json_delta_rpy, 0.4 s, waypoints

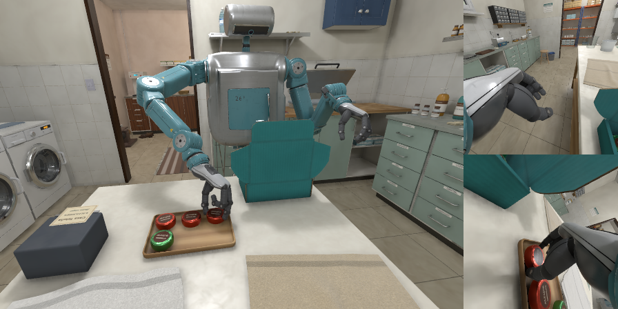R 619 -197 24, 32 -10 -94, 64 75 14, 33, tips 14 12 124, 15 77 126, 6 44 74. L 479 280 175, 44 -43 -79, -77 -64 -8, 32, tips 15 -23 125, 21 -70 125, 4 -70 125. Base. Camera 1116 -210 384, -93 11 -35, 13 99 -2

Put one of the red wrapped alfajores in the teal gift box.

{"right": {"position": {"x": 0.2, "y": -0.9, "z": 2.0}, "rotation": {"roll": 0.2, "pitch": -0.1, "yaw": -0.1}, "grip": 0.17, "thumb": {"thumb_x": 2.0, "thumb_y": 12.9, "thumb_z": -1.0}, "index": {"index_x": 2.0, "index_y": -11.3, "index_z": -1.9}, "middle": {"middle_x": 0.0, "middle_y": 0.0, "middle_z": -3.0}}, "left": {"position": {"x": 0.2, "y": 0.1, "z": -0.3}, "index": {"index_x": 0.0, "index_y": 0.7, "index_z": 0.2}, "middle": {"middle_x": 0.0, "middle_y": 0.1, "middle_z": 0.0}}}
